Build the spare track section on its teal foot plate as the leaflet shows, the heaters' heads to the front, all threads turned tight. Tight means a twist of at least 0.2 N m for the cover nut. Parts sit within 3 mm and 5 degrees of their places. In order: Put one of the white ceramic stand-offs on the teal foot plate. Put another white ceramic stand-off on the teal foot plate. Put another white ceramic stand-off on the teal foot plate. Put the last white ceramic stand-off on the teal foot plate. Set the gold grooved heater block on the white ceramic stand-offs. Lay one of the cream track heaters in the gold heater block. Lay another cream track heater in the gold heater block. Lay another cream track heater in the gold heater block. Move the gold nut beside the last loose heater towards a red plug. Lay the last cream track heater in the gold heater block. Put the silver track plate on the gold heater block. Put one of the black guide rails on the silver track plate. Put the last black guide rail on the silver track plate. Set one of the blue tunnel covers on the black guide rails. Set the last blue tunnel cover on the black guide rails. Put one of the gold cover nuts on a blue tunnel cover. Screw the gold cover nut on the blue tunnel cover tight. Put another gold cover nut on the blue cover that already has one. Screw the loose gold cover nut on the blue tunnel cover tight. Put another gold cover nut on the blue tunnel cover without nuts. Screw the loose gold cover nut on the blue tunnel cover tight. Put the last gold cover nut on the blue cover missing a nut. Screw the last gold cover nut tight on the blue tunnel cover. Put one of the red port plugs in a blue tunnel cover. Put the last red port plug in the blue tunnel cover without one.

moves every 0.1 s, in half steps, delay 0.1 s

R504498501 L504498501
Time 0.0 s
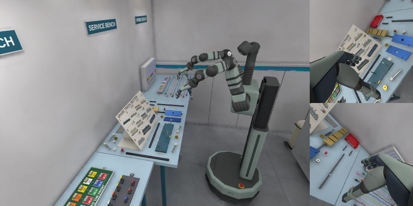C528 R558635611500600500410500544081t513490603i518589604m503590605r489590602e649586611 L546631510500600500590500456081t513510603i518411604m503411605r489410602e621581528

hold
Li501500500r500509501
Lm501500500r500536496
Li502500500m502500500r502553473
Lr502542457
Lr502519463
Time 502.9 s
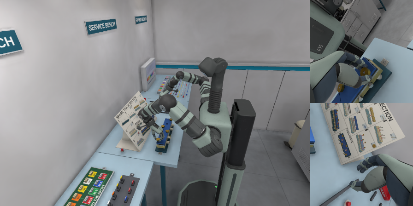C528 R511672571500600499402500481032t513517605i520561605m505562605r492534555e598634582 L495687469501600501409500543017t514476604i520447605m505445606r491464547e512599435

L500500500498452499500i499500500m500499500
L501500498498422499500t499500500i500500499
L501498498499402502500t499502500i500499500m500498500
L501498498500392500500t499506500i499494499m500495499r500501501
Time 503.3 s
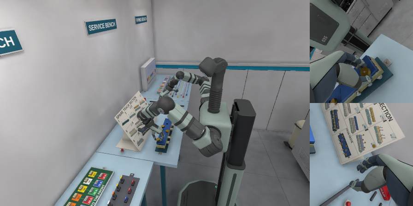C528 R510672571500600499402500481032t513517605i520561605m505562605r492534555e598634582 L495687469500600501401500513021t514478604i520445606m505443606r491464547e507600426

L503498499500390500500t499505500i499494499m500495499r500501504
L503498499500390500500t499502500m500497500r500502505
L501498498500390500500i500499500r500501505
L501498498500390500500m500501500r500501504e513508415
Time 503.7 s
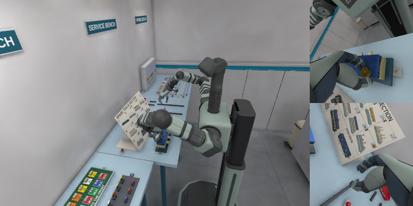C528 R510672571500600499402500481032t513517605i520561605m505562605r492534555e598634583 L495687469499600500423500436031t513482604i519439605m505438605r491466551e502603400

L501498498500392500500r500500503
L501500498500392500500
L500500500500390500500
L500498500499396502500
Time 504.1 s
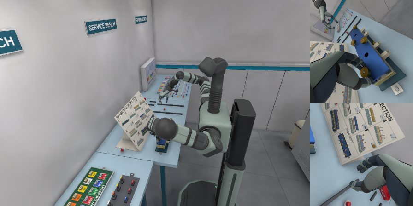C528 R511672571500600499402500481032t513517605i520561605m505562605r492534555e598634583 L495687469500600500495500400030t513482604i519439605m505439605r491466555e506602386

L500498500499404502500e521458557
L500498500502408501500
L500498500502410501500
L501498498500412500500
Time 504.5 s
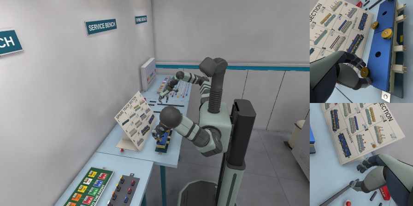C528 R511672571500600499402500481032t513517605i520561605m505562605r492534555e598634582 L495687469500600499564499423030t513482604i519439605m505439605r491466555e512593397

L503498499502418501500
L501498498502428501500
L501500498502454501500
hold
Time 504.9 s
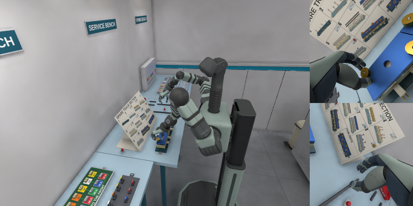C528 R511672572500600499402500481032t513517605i520561605m505562605r492534555e598634582 L495687469500600499596500473030t513482604i519439605m505439605r491466555e524585422

hold
L500500496500500500500
hold
L503498499
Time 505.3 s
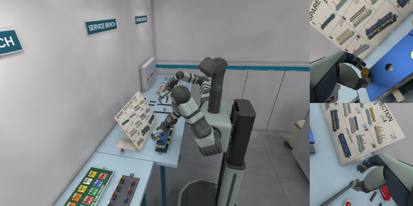C528 R510672571500600499402500481032t513517605i520561605m505562605r492534555e598634582 L495687469500600500598500481030t513482604i519439605m505439605r491466555e526585425

Lt500497500i500501501m500503500
Lt500495500i500504501m500505500
Lt500495500m501505500
Lt500501500i500506500m501505500
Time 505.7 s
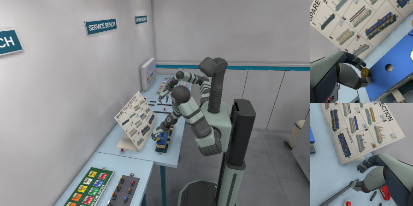C528 R511672571500600499402500481032t513517605i520561605m505562605r492534555e598634582 L495687469500600500598500480025t513479605i519441606m505443605r491466555e526585425

Lt500501500i500507500m500505500
Li500507500m500501500
Li500507500
L503500497t501490498i500505498m500505498
